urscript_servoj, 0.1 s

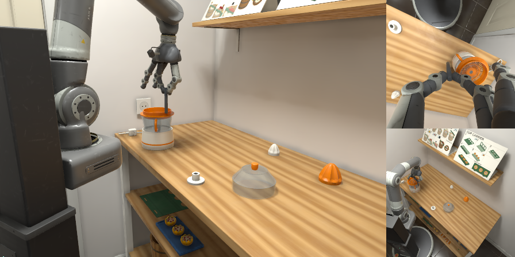R joints 6 5 4 108 -17 79 -107, 513 13 280, 1 9 -100, 16 98 9, 7, tips 0 -19 175, 30 100 174, 0 11 178, -30 94 177. Torso joints 761. Camera -436 -673 434, 83 49 -26, 51 -86 1
servoj([0.0986, 0.0846, 0.0739, 1.8777, -0.2998, 1.3867, -1.8662])
rq_move(243)
set_thumb([0.000, -0.019, 0.175])
set_index([0.030, 0.100, 0.174])
set_middle([0.000, 0.011, 0.178])
set_ring([-0.030, 0.094, 0.177])
set_torso([0.761])

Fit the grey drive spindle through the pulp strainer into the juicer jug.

servoj([0.0483, 0.1534, 0.1162, 1.7645, -0.3309, 1.4378, -1.8646])
rq_move(255)
set_thumb([0.000, -0.008, 0.171])
set_index([0.030, 0.100, 0.175])
set_middle([0.000, -0.005, 0.171])
set_ring([-0.030, 0.095, 0.176])
